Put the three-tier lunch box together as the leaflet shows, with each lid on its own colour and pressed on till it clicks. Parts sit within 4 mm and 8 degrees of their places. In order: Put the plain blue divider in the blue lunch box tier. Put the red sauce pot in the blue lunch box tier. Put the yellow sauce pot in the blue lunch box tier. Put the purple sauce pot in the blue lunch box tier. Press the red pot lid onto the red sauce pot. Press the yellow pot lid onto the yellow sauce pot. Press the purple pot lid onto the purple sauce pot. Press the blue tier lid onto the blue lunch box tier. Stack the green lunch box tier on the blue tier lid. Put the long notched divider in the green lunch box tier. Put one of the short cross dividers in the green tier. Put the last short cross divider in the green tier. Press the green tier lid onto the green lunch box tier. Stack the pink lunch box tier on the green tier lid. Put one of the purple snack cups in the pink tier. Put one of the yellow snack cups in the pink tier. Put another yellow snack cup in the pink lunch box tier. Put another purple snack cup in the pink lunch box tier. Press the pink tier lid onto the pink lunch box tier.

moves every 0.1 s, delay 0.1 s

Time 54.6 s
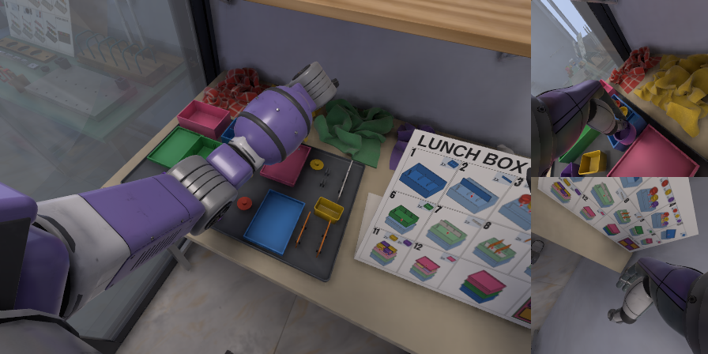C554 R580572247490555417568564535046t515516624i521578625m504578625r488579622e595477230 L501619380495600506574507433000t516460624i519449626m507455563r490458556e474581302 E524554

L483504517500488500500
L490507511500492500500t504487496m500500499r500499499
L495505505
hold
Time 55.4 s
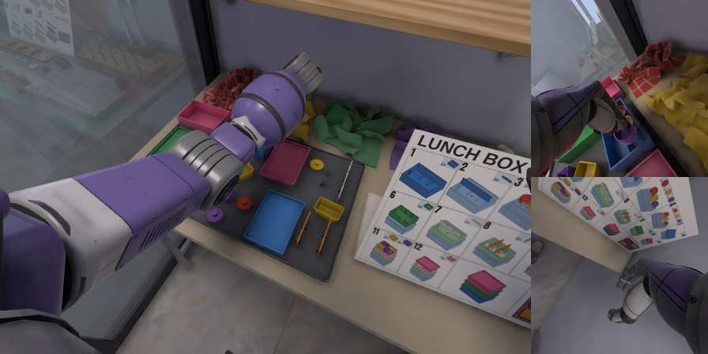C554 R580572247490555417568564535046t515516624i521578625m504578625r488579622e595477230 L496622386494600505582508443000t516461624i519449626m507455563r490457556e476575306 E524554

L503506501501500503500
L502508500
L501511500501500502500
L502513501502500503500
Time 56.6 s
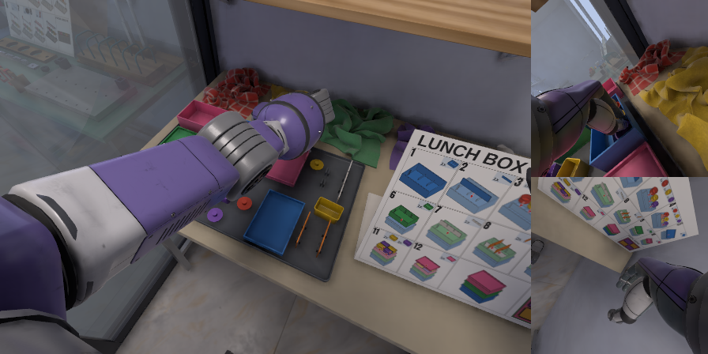C554 R580572247490555417568564535046t515516624i521578625m504578625r488579622e595477230 L498631386476596514579527445000t517461624i519449626m507455563r490457556e489566306 E524554

hold
hold
Lt503490497i499511496
Lt501497499i499503499
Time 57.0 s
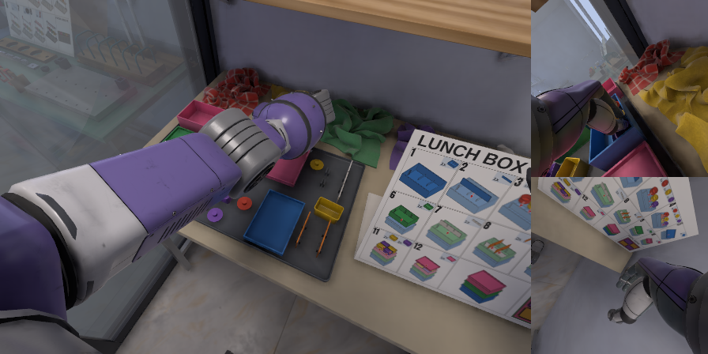C554 R580572247490555417568564535046t515516624i521578625m504578625r488579622e595477230 L498632386476596513579527445000t517461624i519449626m507455563r490457556e489566306 E524554

Lt500501500i501500500
Lt500501500i501499501
Lt501501499i501498500
Lt501501500i501497500
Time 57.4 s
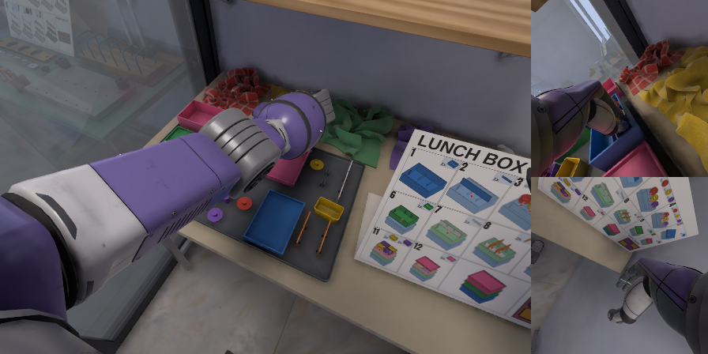C554 R580572247490555417568564535046t515516624i521578625m504578625r488579622e595477230 L498632386476596513579527445000t517463625i519447626m507455563r490457556e489566306 E524554

Lt500505500i500492500m500501502r500501502
Lt499506500i499490500m500501506r500501505
Lt498503500i496493500m500502507r500501505
Lt498500500i497498500m500501507r500501505
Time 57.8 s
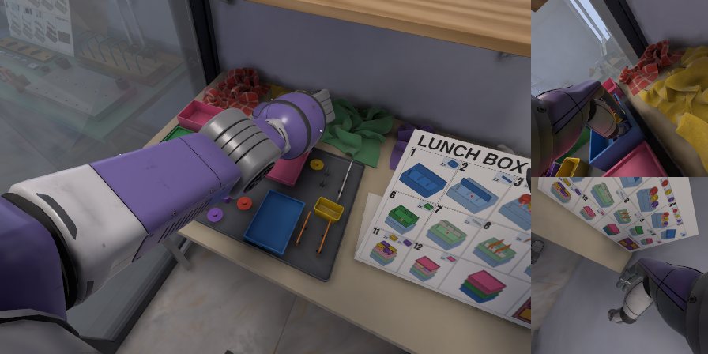C554 R580572247490555417568564535046t515516624i521578625m504578625r488579622e595477230 L498632386476596513579527445006t516468624i518438626m507457568r490458560e489566306 E524554

Li498501500m499500505r500501505
Lr500501504
Lm500499502r500501503
hold
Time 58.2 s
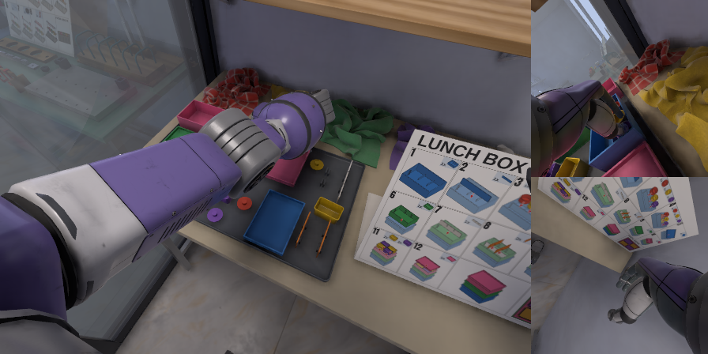C554 R580572247490555417568564535046t515516624i521578625m504578625r488579622e595477230 L498632386476596513579527445005t515467625i516439626m506456573r490460566e489566306 E524554

Lm500500501
L500498500
L500490499e483515499
L498483495499501499500e473524498
L497484487499504498500
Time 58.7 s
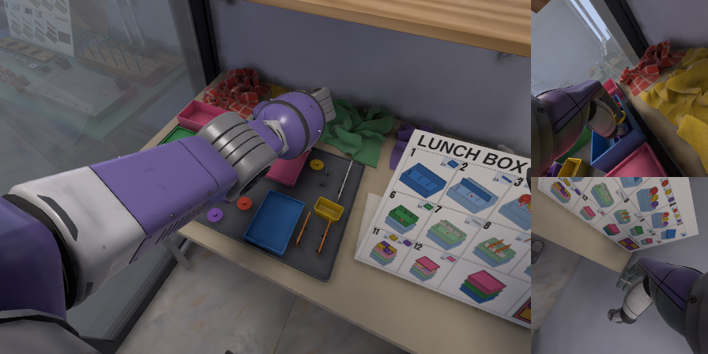C554 R580572247490555417568564535046t515516624i521578625m504578625r488579622e595477230 L498629385476596513579527444005t515467625i516439626m506457574r490460566e483572306 E524554

L495489479499506498500
L493494471498508497500t500501500i499499500
L491496463497510496500
L488498455496512496500
